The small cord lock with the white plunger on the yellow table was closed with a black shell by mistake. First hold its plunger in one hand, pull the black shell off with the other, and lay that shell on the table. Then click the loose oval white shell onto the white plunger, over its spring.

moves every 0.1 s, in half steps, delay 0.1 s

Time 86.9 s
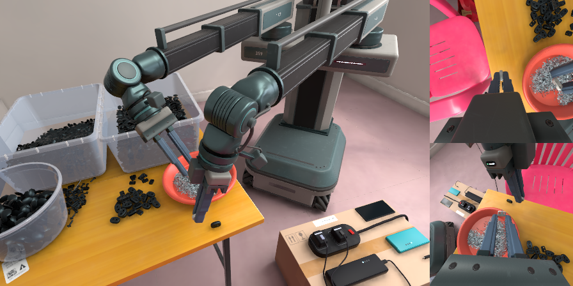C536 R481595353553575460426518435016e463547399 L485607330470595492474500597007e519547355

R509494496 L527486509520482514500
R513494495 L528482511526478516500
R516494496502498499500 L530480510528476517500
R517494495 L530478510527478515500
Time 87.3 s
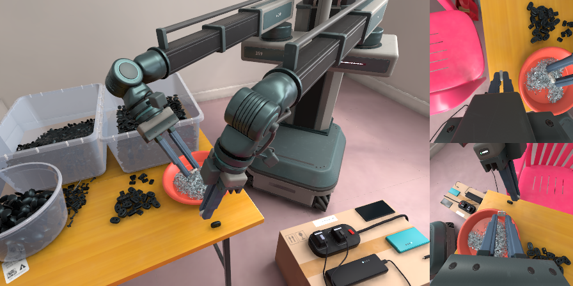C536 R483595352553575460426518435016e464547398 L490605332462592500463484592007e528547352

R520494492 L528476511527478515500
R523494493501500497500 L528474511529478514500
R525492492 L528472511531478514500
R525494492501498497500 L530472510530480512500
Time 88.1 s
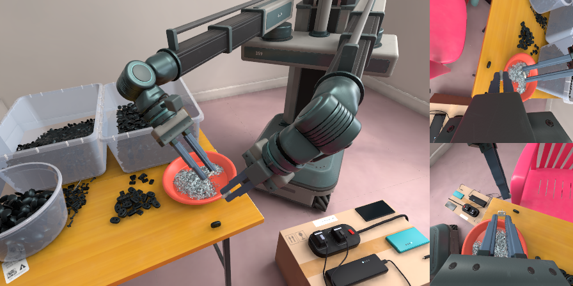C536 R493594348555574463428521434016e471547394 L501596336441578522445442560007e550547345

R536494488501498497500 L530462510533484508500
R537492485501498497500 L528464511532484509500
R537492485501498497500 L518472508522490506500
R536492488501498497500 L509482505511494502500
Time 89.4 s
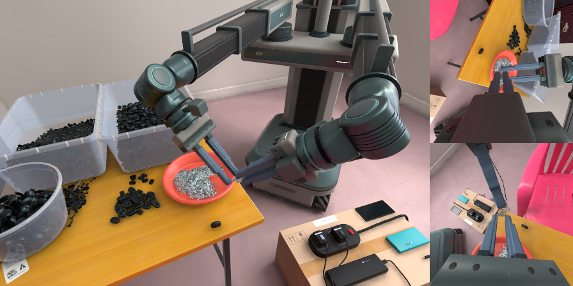C536 R505593344559573465430524433016e480547388 L508589339432566532442425531007e561547343

L498498505497500499500
L498498505497500499500
hold
L499498503
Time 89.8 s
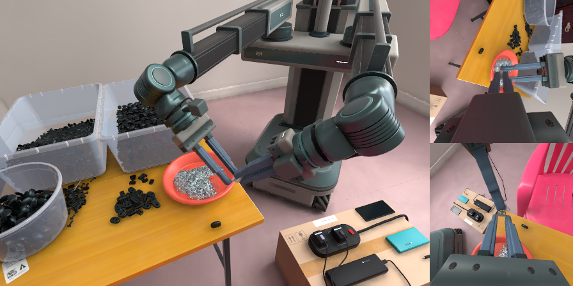C536 R505593344559573465430524433016e480547388 L508589340432567531442426532007e560547344

L499498503499500498500
hold
L501496502
hold
hold
L499496503
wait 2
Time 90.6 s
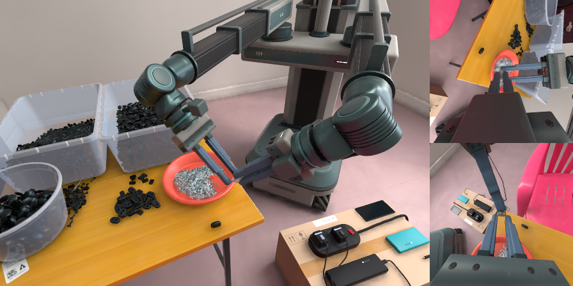C536 R505594344559573465430524433016e480547388 L507590340433567531441426533007e560547344

hold
L501494502
hold
hold
hold
L501496502
hold
L499496503
hold
hold
hold
L501494502
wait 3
L501496502
hold
hold
L499496503
hold
hold
L500494500
hold
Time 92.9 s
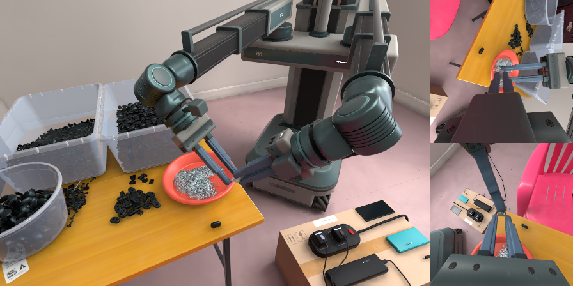C536 R505594344559573465430524433016e480547388 L507590340433567531441426533007e560547344

hold
L501494502
hold
L501496502
hold
hold
hold
hold
hold
hold
L499494503
hold
hold
L501496502
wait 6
L499494503
hold
L501496502
hold
L499496503
L499496503
hold
hold
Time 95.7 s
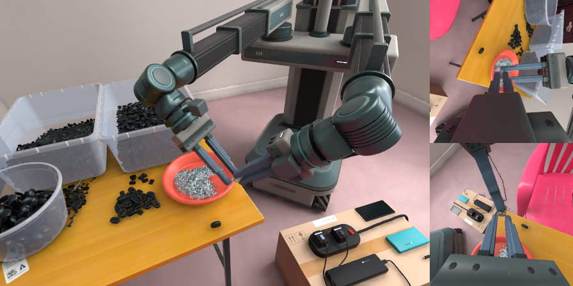C536 R505594344559573465430524433016e480547388 L507590340433567531441426533007e560547344

hold
L501494502
hold
L499494503
L499496503
L501496502
L501496502
hold
L499496503
hold
hold
hold
L500494500
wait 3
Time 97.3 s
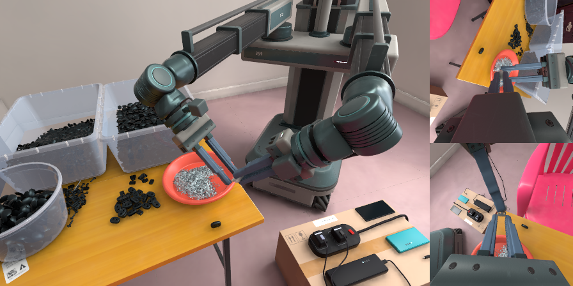C536 R505593344559573465430524433016e480547388 L507590340433567531441426533007e560547344

L501496502
hold
hold
hold
hold
L501494502
hold
hold
hold
L499494503
hold
L499496503
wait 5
L500496500
L498496501
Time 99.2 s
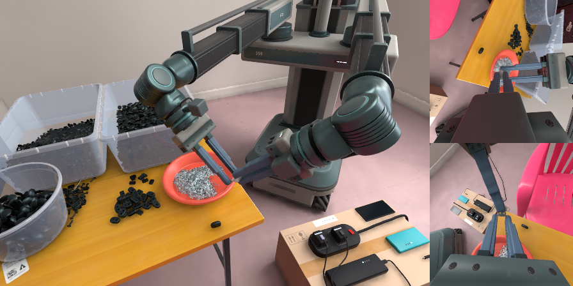C536 R505593344559573465430524433016e480547388 L507590340433567531441426533007e560547344

L498496501
L498496501499502498500
L499498503
L499496503499502498500
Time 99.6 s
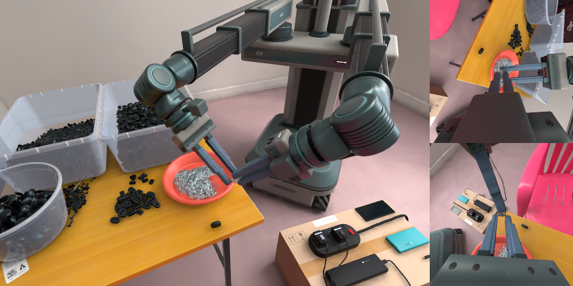C536 R505593344559573465430524433016e480547388 L507590340434568531441427533007e559547344

hold
hold
L501496502504504499500
L501496502505506496500
L499496503505508496500
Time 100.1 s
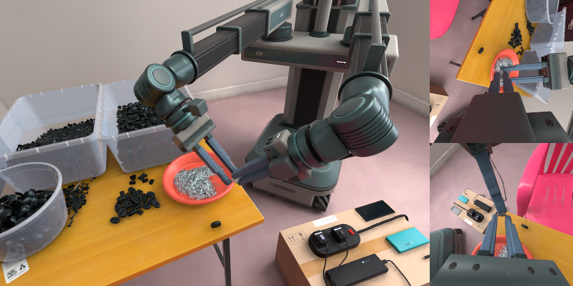C536 R505593344559573465430524433016e480547388 L507590341435568534441427533007e558547342

L500496504505508496500
L500496504503506497500
L499496503503504497500
hold
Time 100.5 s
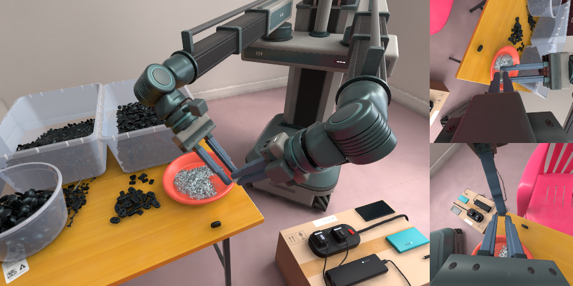C536 R505593344559573465430524433016e480547388 L506591341438569539440427534007e556547340

L501496502
hold
hold
hold
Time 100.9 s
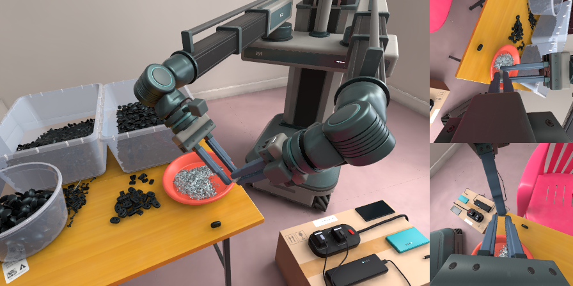C536 R505593344559573465430524433016e480547388 L506591341439569540440428534007e555547339

hold
L500494500500500500514
hold
hold
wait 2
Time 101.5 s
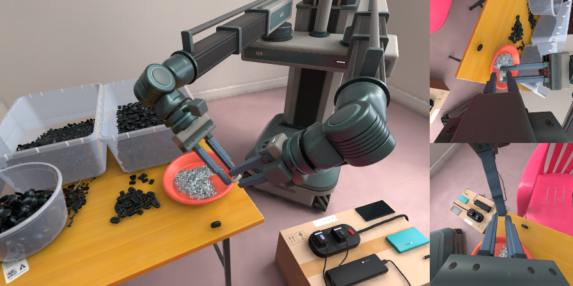C536 R505593344559573465430524433016e480547388 L506591341439569540440427534021e555547339

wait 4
R501498502501500502500 L507492497501500502500
R501500502501500504500 L515488494501500504500
R500504500504500505500 L522484489502500506500
R500506500505500507500 L525484486502500506500
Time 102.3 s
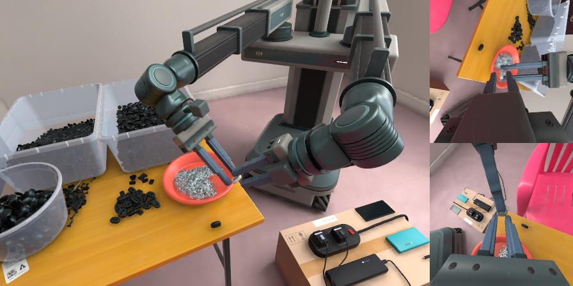C536 R505594344557575466429524433016e481547387 L509589340438567541442426533021e558547337

R503506501505500507500 L537488475503496503500
R503508503507502508500 L549492466501494502500
R503520503514506514500 L554494464500492500500
R504530505521510522500 L554496464500490500500
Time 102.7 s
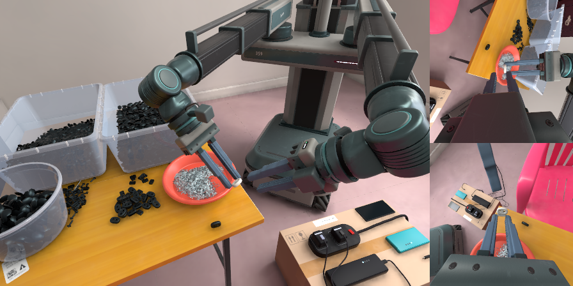C536 R505598344552580470427523436016e484547386 L518589333435565539442424530021e568547332

R507534506523514525500 L553496464500490500500
R505530507523514525500 L550496468500492500500
R505526507523514525500 L544496470500494500500
R504524505521514526500 L540496471500494500500
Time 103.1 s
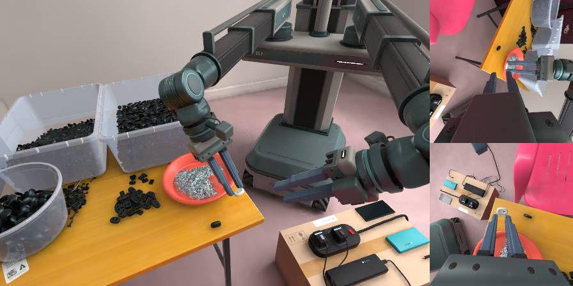C536 R506605345534592480417519447016e495547381 L528589326433565535440424526021e578547328

R507520506522514528500 L537494475500494500500
R505514507522514528500 L534494478500494500500
R504508505520514529500 L528494483500494500500
R504504505517514528500 L521494488
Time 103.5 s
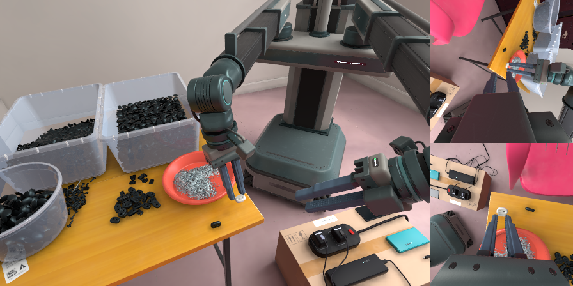C536 R507609346513599492410509458016e507547375 L535588321431565532439424523021e585547325

R504500505513512523500 L514496492
R504498505510510515500 L507496497500498500500
R501496504506506509500 L502496499
hold
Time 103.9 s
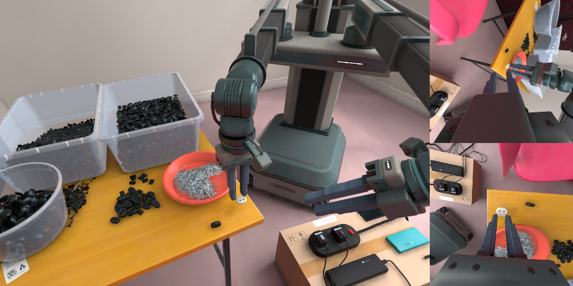C536 R508610346500600500406500465016e515547371 L537588320431565531439424523021e587547325

hold
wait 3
R498506501e499510496 L501506502e500510500
R498522501e499526496 L501522502e500526500
R501536502e499540498 L501536502e500540500
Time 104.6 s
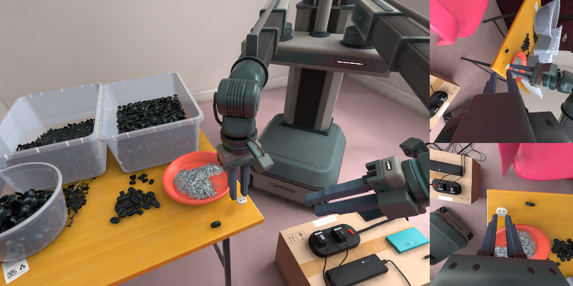C536 R508611346500600500406500465016e515549371 L537590320431565531439424523021e587549325

R501538502e501542497 L501538502e500542500
R501528502e501532497 L501528502e499532498
hold
R501498502 L499498503
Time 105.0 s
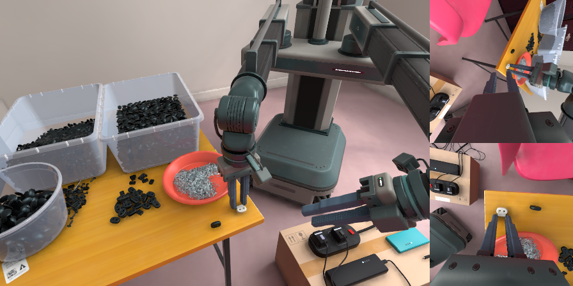C536 R508619346500600500406500465016e515556371 L537598320431565531439424522021e587556325

hold
hold
hold
R500494500500500500518
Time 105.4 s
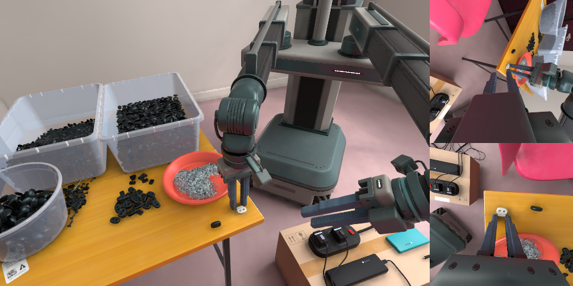C536 R508619346500600500406500465016e515556371 L537597320431565531439424522021e587556325

hold
hold
hold
hold
hold
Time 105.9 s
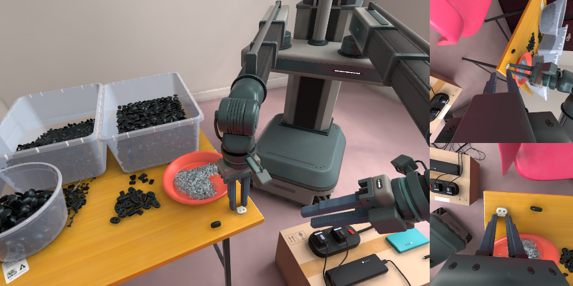C536 R508619346500600500406500465032e515556371 L537597320431565531439424522021e587556325

hold
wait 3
R505494490500484500500
R508494477500464500500
R508494482500436500500
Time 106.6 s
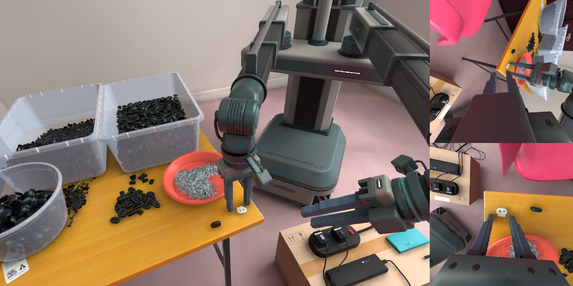C536 R508619345500600500409500458034e515556369 L537597320431565531439424523021e587556325

R504494494500416500500
R501494502500404500500
R500494500500402500500
R498494501500400500500
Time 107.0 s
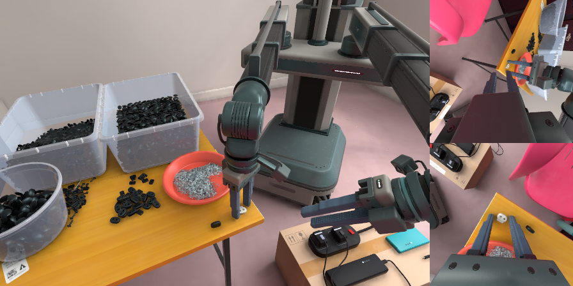C536 R509619343500600500449500414034e516556368 L537597320431565531439424522021e587556325

R501494502500400500500
R501494502500402500500
R501494502500408500500
R498494501500440500500
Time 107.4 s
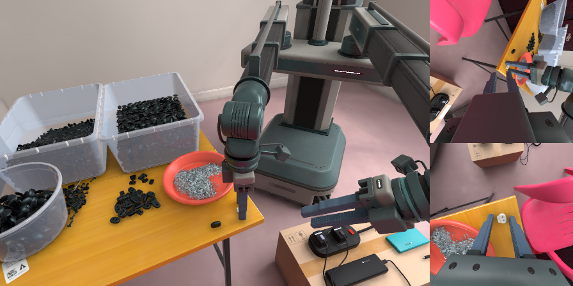C536 R509619343500600500518500402034e516556368 L537597320431565531439424522021e587556325

R499494503500476500500
hold
R501494502
R500494500500500500466
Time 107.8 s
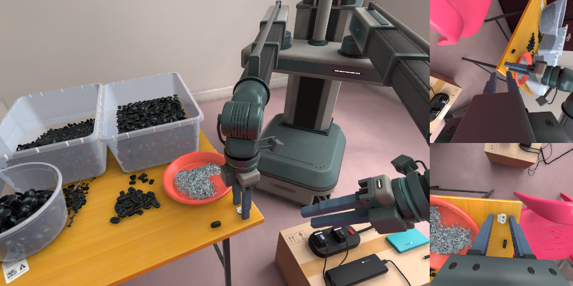C536 R509619343500600500535500406034e516556368 L537597320431565531439424522021e587556325

hold
hold
hold
hold
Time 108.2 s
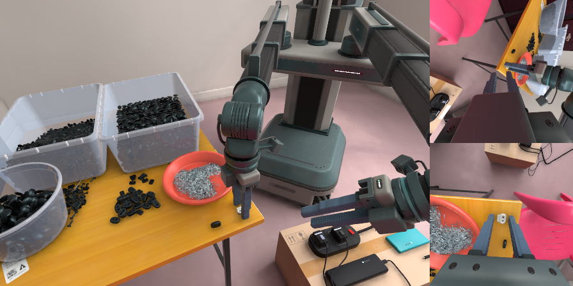C536 R509619343500600500536500407024e516556368 L537597320431565531439424522021e587556325

hold
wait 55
R501494502500500500518
hold
hold
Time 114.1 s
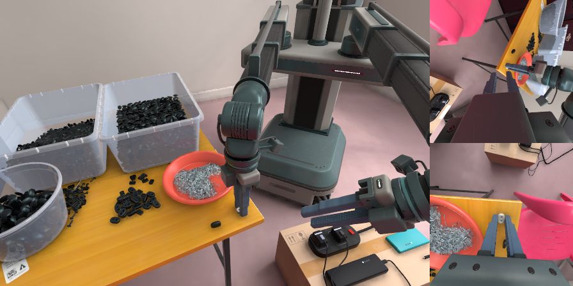C536 R509619343500600500536500407014e516556368 L537597320431565531439424522021e587556325

hold
hold
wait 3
L500492500
R501482502e500488500 L500482500e499488498
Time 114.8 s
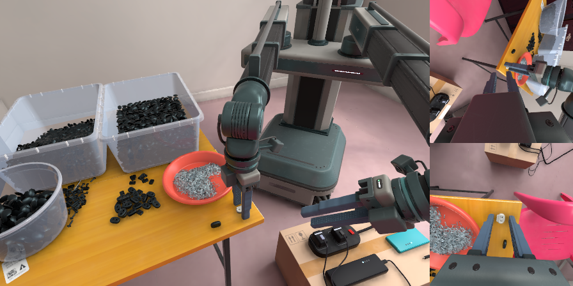C536 R509619343500600500536500407032e516556368 L537597320431565531439424522021e587556325

R501466502e500472500 L501468502e499472498
R501450502e499460498 L501450502e500460500
R498440501e499454498 L501440502e503454497
R498436501e499454498 L501436502e503454497
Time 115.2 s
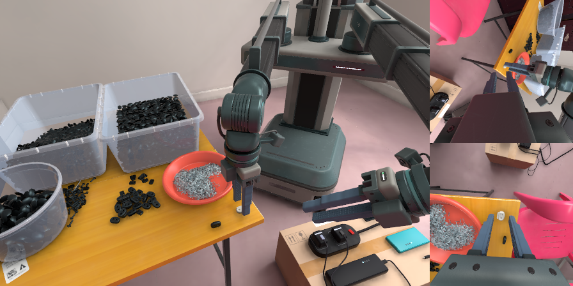C536 R509613343500600500535500407032e516548368 L537591320431565531439424522021e587548324

R501434502e499454498 L499438503e501454497
R501438502e500454500 L499444503e499454498
R501444502e500454500 L501450502e496454500
R498456501e499462498 L501464502e494462500
